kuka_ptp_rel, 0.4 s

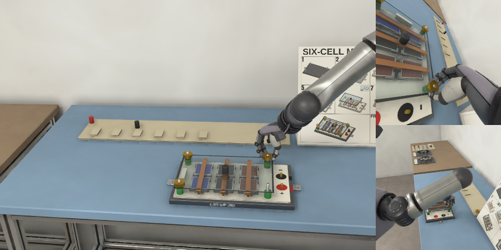R joints 123 42 35 118 48 46 -81, 508 -139 56, 3 0 -100, 100 -6 3, 18, tips 11 23 104, 20 55 104, 5 53 105, -8 34 53. Torso joints 794. Base. Camera -166 706 694, 68 -57 -45, -66 -75 -5

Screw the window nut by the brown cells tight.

PTP_REL {A1 -8.48, A2 -13.62, A3 9.45, A4 -16.45, A5 25.90, A6 27.17, A7 29.75}
GRIP(3.7)
SET_thumb({thumb_x 2.1, thumb_y 0.9, thumb_z -0.4})
SET_ring({ring_x 0.0, ring_y 0.0, ring_z -1.2})
